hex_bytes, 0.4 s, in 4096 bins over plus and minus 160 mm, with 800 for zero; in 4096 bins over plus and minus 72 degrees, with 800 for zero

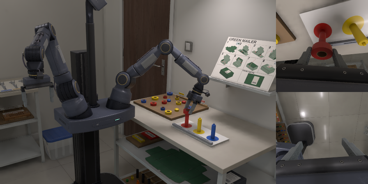R -455 428 1207, 0 100 0, -81 0 -59, 110. L 332 637 1662, -39 92 -11, 29 0 -96, 57. Base. Camera 754, 0 30 96, 100 -1 0

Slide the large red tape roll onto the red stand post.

7FD8048018008008000008F7808A34800800800935800800800
